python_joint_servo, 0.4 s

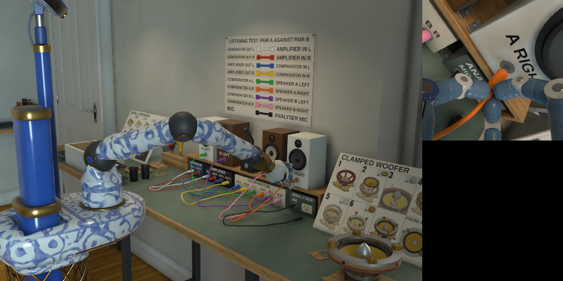R joints 67 65 56 85 99 -6 -96, 716 -297 139, 84 0 -55, 27 -87 42, 6, tips 0 -12 133, 9 5 133, -10 6 133. Torso joints 527. Base. Camera -591 -1372 642, 63 75 -20, 77 -64 0
arm.servo_j([1.169, 1.134, 0.978, 1.486, 1.728, -0.101, -1.676])
arm.gripper.move(0.006)
arm.move_thumb(0.000, -0.012, 0.133)
arm.move_index(0.009, 0.005, 0.133)
arm.move_middle(-0.010, 0.006, 0.133)
torso.move(0.527)
base.move(0.000, 0.000, 0.000)

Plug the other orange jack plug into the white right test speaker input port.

arm.servo_j([1.165, 1.175, 1.026, 1.447, 1.749, -0.149, -1.735])
arm.gripper.move(0.000)
arm.move_thumb(0.000, -0.006, 0.131)
arm.move_index(0.003, 0.002, 0.129)
arm.move_middle(-0.003, 0.002, 0.129)
